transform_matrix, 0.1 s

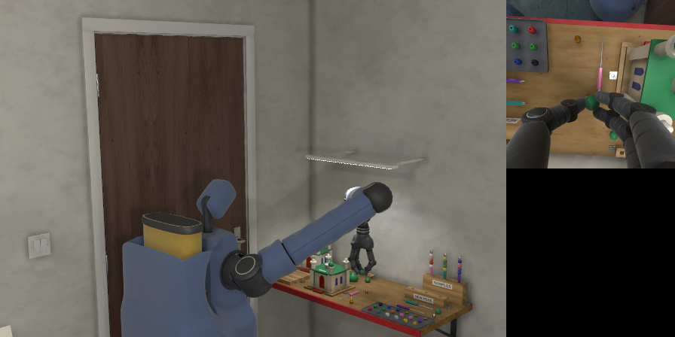R 782 -251 117, 0 0 -100, 6 100 0, 13, tips 0 -19 176, 15 17 177, -15 15 177. Base. Camera -1581 -1869 1049, 71 69 -16, 70 -72 -1
matrix: -0.998 0.058 -0.002 0.782 0.058 0.998 -0.002 -0.251 0.002 -0.002 -1.000 0.117; gripper: 0.013; thumb: 0.000 -0.019 0.176; index: 0.015 0.017 0.177; middle: -0.015 0.015 0.177
base: 0.000 0.000 0.000

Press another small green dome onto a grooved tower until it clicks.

matrix: -0.998 0.058 -0.004 0.789 0.058 0.998 -0.001 -0.212 0.004 -0.001 -1.000 0.153; gripper: 0.000; thumb: 0.000 0.004 0.165; index: 0.015 0.000 0.170; middle: -0.015 0.001 0.171
